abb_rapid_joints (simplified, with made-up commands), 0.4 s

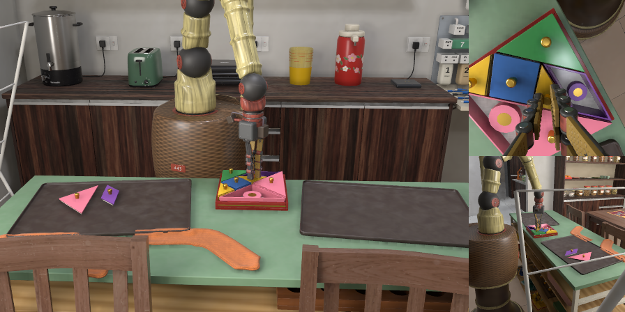R joints -47 13 33 106 1 28 -32, 353 350 64, -1 0 -100, -98 19 1, 11. Torso joints 215. Base. Camera 1719 811 675, -87 -33 -36, -36 93 0
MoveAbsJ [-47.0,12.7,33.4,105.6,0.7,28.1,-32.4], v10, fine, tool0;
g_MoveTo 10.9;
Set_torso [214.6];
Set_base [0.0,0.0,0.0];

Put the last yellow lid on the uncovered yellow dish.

MoveAbsJ [-47.0,12.8,33.5,105.6,0.5,28.0,-32.3], v10, fine, tool0;
g_MoveTo 22.0;
